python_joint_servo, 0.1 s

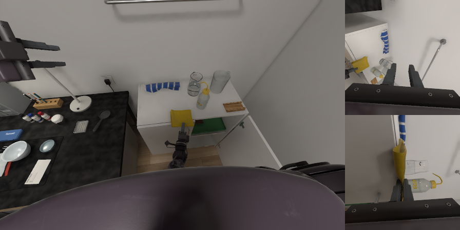R joints -6 0 -45 63 66 19 -64, 473 -121 354, 96 -26 0, 0 0 100, 3. L joints 92 96 -51 131 -63 12 36, 471 283 857, 76 -38 -53, 57 0 82, 29. Torso joints 791. Base. Camera 122 -5 1040, 54 -6 -84, -11 -99 0
right.servo_j([-0.113, 0.002, -0.789, 1.099, 1.152, 0.328, -1.109])
right.gripper.move(0.003)
left.servo_j([1.601, 1.680, -0.898, 2.280, -1.094, 0.217, 0.631])
left.gripper.move(0.029)
torso.move(0.791)
base.move(0.000, 0.000, 0.000)

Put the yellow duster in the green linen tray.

right.servo_j([-0.140, 0.050, -0.813, 1.224, 1.136, 0.241, -1.179])
right.gripper.move(0.001)
left.servo_j([1.601, 1.680, -0.897, 2.281, -1.095, 0.217, 0.632])
